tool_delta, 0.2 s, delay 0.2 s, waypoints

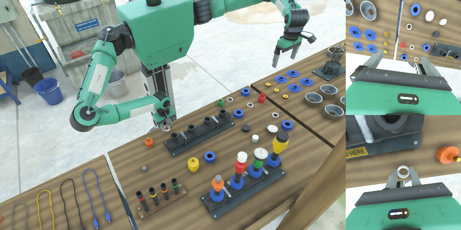R -135 940 806, 0 100 -1, -87 0 -49, 35. L 474 663 946, 0 100 0, -88 0 -48, 110. Base. Camera 983, -8 72 69, 99 11 0

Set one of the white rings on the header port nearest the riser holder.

R564503425500499501497 L500500501500500500500 B500500500
